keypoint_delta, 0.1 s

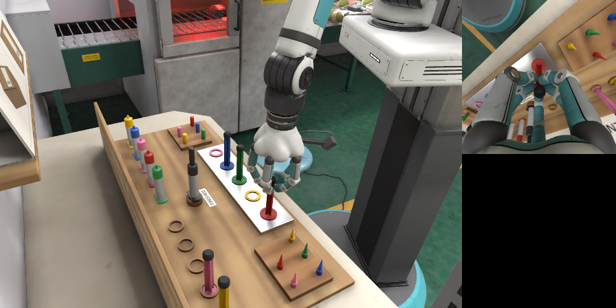R 96 475 580, -3 100 -2, -89 -4 -46, 18, tips 0 -18 145, 12 -5 143, 10 14 145, -10 14 145, -12 -5 143. Base. Camera 588, 1 56 83, 100 -1 0

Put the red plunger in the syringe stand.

R500486500519500509480498489t500490501i516498503m507509501r494510501l484497503 B500500500
